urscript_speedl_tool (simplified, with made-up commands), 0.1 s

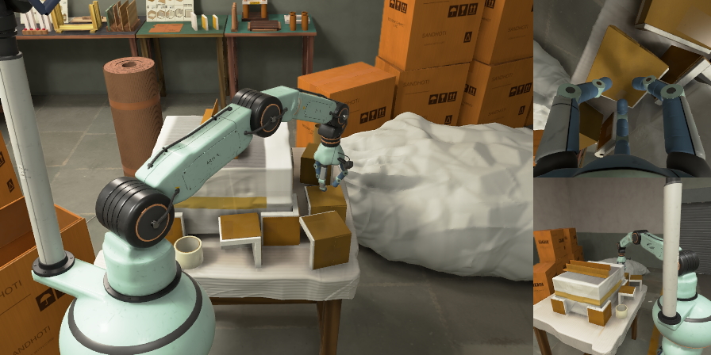R 188 861 1306, -1 100 0, -100 -1 -6, 35, tips 0 -25 146, 22 13 146, -22 13 147. Base. Camera 884, -1 54 84, 100 1 0

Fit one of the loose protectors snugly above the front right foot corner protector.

speedl(in_tool([-0.001, 0.002, 0.010, 0.00, 0.00, 0.00]), a=5)
rq_move(193)
set_thumb([0.000, 0.000, 0.000])
set_index([0.000, 0.000, 0.000])
set_middle([0.000, 0.000, 0.000])
set_base([0.000, 0.000, 0.00])
